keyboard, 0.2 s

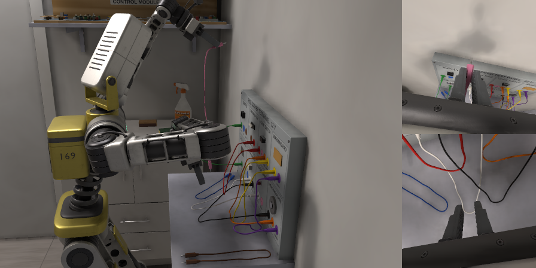R 7 562 1144, 32 95 4, 11 0 -99, 20. L 54 108 1311, 82 57 8, 10 0 -99, 11. Base. Camera 685, 0 32 95, 100 -1 0

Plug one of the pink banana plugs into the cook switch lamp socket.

L> x11
